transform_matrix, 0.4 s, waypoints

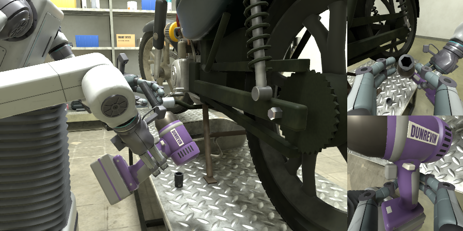R 489 -394 140, 37 53 -76, 41 -83 -38, 32, tips 0 -18 143, 12 31 147, -12 31 148. L 505 -326 273, 59 -77 -26, -81 -58 -11, 41, tips 0 30 145, 12 -29 147, -12 -27 147. Camera 399 -993 388, 23 95 -23, 97 -24 -1
right matrix: 0.830 0.415 0.373 0.489 0.175 -0.828 0.533 -0.394 0.530 -0.377 -0.760 0.140; gripper: 0.032; thumb: 0.000 -0.018 0.143; index: 0.012 0.031 0.147; middle: -0.012 0.031 0.148
left matrix: 0.073 -0.807 0.586 0.505 -0.276 -0.581 -0.766 -0.326 0.959 -0.106 -0.265 0.273; gripper: 0.041; thumb: 0.000 0.030 0.145; index: 0.012 -0.029 0.147; middle: -0.012 -0.027 0.147

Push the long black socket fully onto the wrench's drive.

right matrix: 0.831 0.414 0.371 0.488 0.174 -0.828 0.534 -0.394 0.528 -0.379 -0.760 0.145; gripper: 0.016; thumb: 0.000 0.014 0.124; index: 0.012 -0.009 0.131; middle: -0.012 -0.009 0.131
left matrix: 0.073 -0.807 0.586 0.499 -0.276 -0.581 -0.766 -0.319 0.959 -0.106 -0.265 0.275; gripper: 0.044; thumb: 0.000 0.032 0.145; index: 0.012 -0.030 0.147; middle: -0.012 -0.030 0.147
